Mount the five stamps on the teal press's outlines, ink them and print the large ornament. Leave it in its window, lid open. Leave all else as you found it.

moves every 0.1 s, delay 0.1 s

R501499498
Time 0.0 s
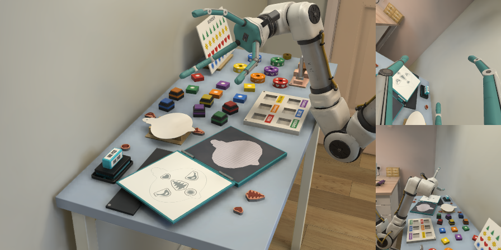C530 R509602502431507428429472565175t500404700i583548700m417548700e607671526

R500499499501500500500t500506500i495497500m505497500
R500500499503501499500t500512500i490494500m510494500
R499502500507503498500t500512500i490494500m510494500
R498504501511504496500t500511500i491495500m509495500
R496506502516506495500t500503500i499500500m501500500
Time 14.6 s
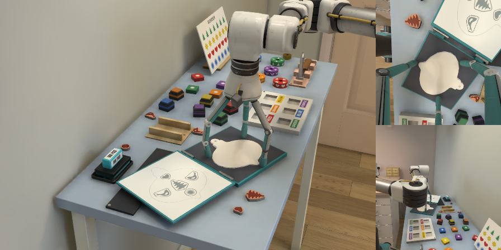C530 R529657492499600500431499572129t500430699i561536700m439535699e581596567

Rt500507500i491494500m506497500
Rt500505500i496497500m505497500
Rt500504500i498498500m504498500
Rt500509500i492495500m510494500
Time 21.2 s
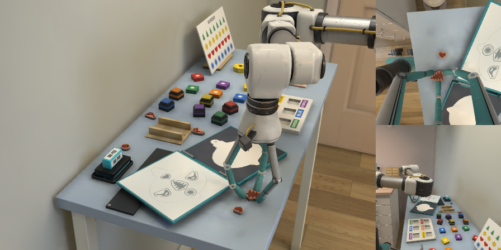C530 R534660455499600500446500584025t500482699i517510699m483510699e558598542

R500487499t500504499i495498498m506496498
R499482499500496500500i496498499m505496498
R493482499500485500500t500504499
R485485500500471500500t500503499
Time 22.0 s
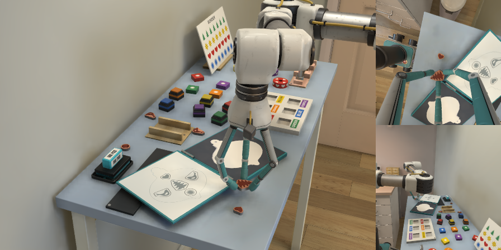C530 R527653455500600500416500554027t500481699i517511699m483510699e557593541

R466497503501433501500
R466497502501433501500
R466496502501433501500
R465497502501433501500
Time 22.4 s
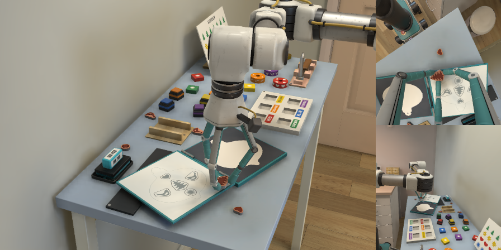C530 R515652456499600500402499481027t500481699i517511699m482510700e555593538

R465497502501433501500e494494490
R466497502501433500500
R468498502501437500500t500503500i497499500
R472500502501444501500
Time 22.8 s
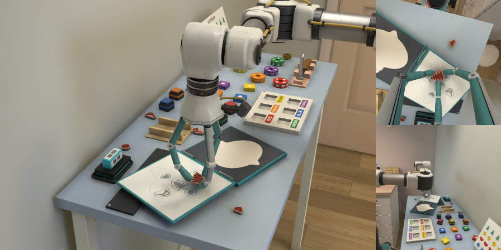C530 R504652458499600500442499418027t500481699i517511699m482510700e553591535

R480502501501459501500
R488504500501475501500
R494503499500487501500
hold
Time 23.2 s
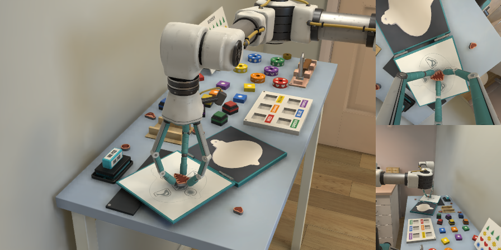C530 R496652459499600500491500400027t500481700i517511700m482510700e552591531

hold
hold
hold
hold
Ri497498499
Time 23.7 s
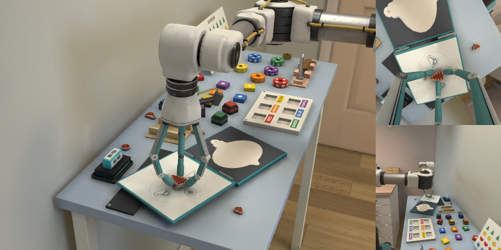C530 R495653459498600500496499400027t500481700i518511700m482510700e552591532

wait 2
R501501499500499499500
R501503499500498498500
hold
R501503498
hold
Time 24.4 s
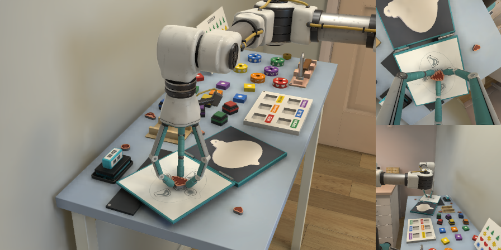C530 R495654459500600499497499400027t500481700i518511700m482510700e552592531

Rt500502499i498499499m504498499
Rt500501500i499500500m501499500
Rt500499500i501500500m499500500
Rt500498500i501501500m499500500
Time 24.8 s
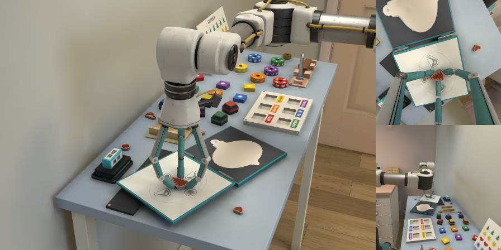C530 R495654458500600499497499400027t500481700i518511700m482510700e551592531

R500499499t500498500i502501500m498501500
Rt500497500i502502500m498501500
Rt500496500i503501500m497502500
Ri502500500m499501500
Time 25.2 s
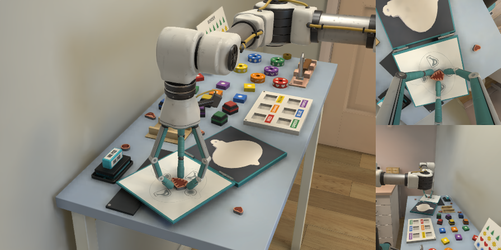C530 R495654458500600499497499400032t500479700i520512700m480511700e551592531

Ri501500500
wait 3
R501496499
R502493498500499500500
R506489496500497500500
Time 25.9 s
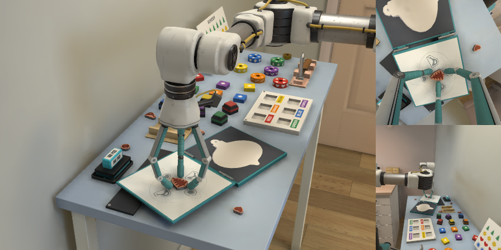C530 R495654458500600499497499400036t500475700i521513700m479512700e551592531

R513487493500494500500t500504500i497498500m503498500
R526490486501488500500t500504499i495497499m505497499
R539496480501482500500t500509498i489493497m511494497e501498503
R550502474501476500500t500502499i498499499m502499499e501501502
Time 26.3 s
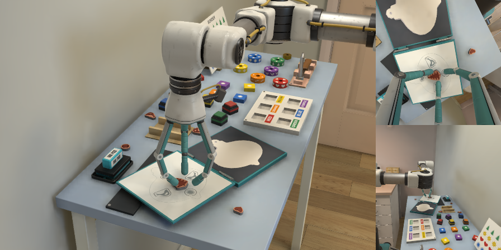C530 R499651457500600499504499400030t500478700i519511700m482511700e552591531

R555505472501474500500t500499501i502501501m498501501
R554508473501474500500
R549509475500477500500i502501501
R536509482500483500500
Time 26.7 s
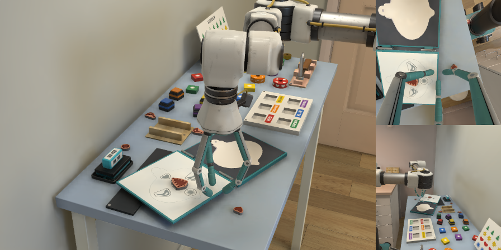C530 R516652448499600501531501405027t500480700i517510700m483510699e552591531

R523508488500489499500
hold
R505503496
hold
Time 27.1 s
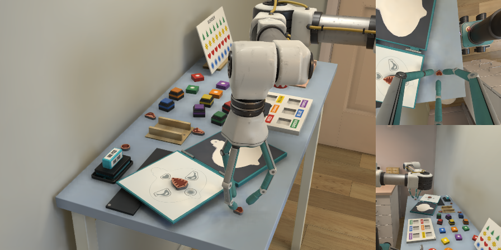C530 R525655443499600501546501411028t500479700i518510700m483510700e551593530

hold
R500499499
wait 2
R500502499
R499505499500499500500
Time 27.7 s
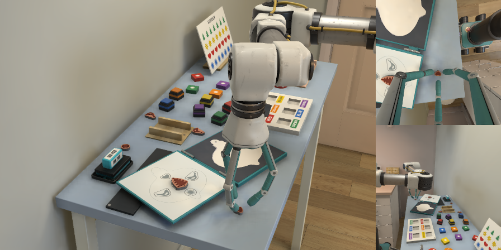C530 R525655443500600500546501411028t500479700i518510700m483510700e551594530

R499510499
R499512499500498501500
R500511499
R500507499
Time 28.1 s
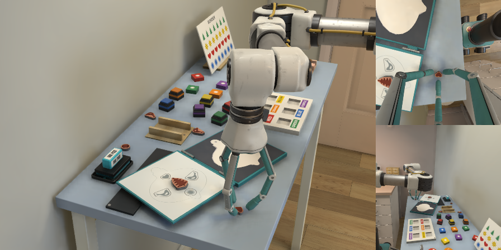C530 R525659443499600500548501412028t500479700i518510700m483510700e551595530

R500504498
hold
hold
R501500499t500504500i497499500m503498500
Rt500509500i492496500m505497500
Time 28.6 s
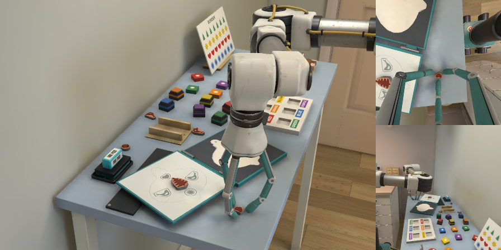C530 R525660443499600500548501412028t500479700i518510699m483510700e551596530

Rt500506500i491496500
Rt500506500i496498500m505497500
Rt500504500i497498500m505497500
Rt500505498i495497498m505497498
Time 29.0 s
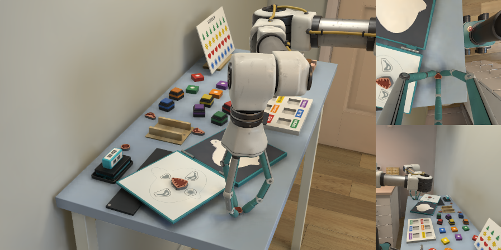C530 R525660443499600500548501412014t500487700i511506700m487507700e551596530

Rt500507497i491495496m509495496
hold
hold
hold
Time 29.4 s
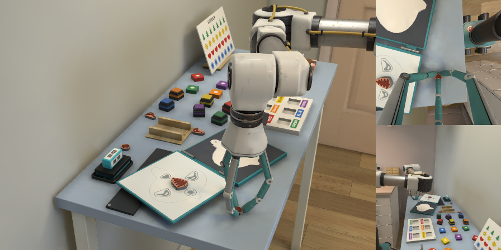C530 R525660443499600500548501412011t500489699i510505699m488507699e551596530

R500497499t500502499i496498499m505497498
R500494499500501500500
R498489500500504500500t500503499i496499499
R494485502500509500500m504498499
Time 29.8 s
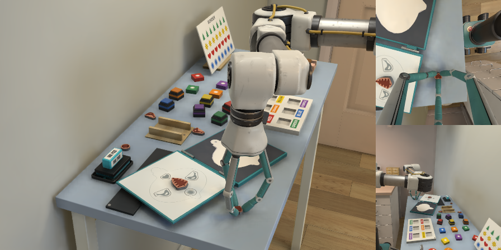C530 R525659443499600500547501412012t500488699i510506699m488507699e551596530

R485484508500521500500t500503500i496499499
R475485513500534500500
R466487519500547500500t500502500i497499499
R460489522500556500500t500502499m504498499
